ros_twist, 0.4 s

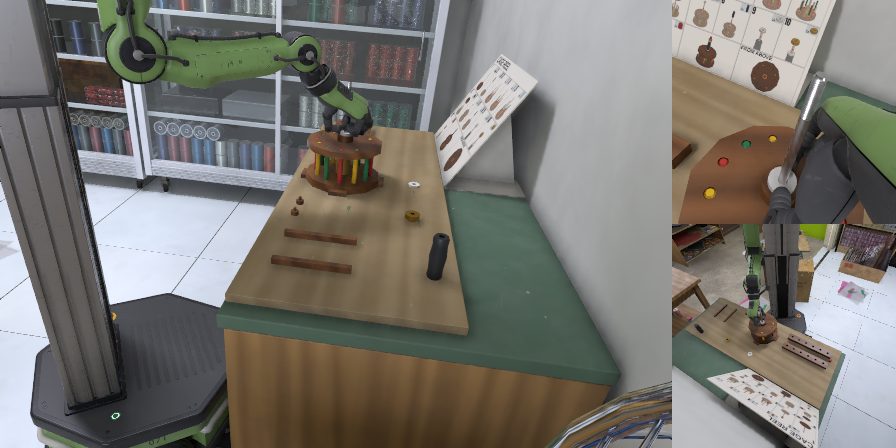R 481 -152 861, 15 33 -93, 88 -47 -2, 12, tips 18 28 106, 18 64 108, 6 45 65, -10 42 58. Base. Camera 8 -1016 1169, 42 77 -48, 90 -44 7

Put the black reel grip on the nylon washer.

twist: {linear: {x: 0.000, y: 0.000, z: 0.000}, angular: {x: 0.00, y: 0.00, z: 0.00}}
gripper: {position: 0.022}
thumb: {thumb_x: -0.003, thumb_y: -0.012, thumb_z: 0.000}
index: {index_x: -0.003, index_y: 0.018, index_z: -0.001}
middle: {middle_x: 0.000, middle_y: -0.001, middle_z: 0.014}
ring: {ring_x: 0.000, ring_y: -0.002, ring_z: 0.011}
cmd_vel: {linear: {x: 0.000, y: 0.000}, angular: {z: 0.000}}
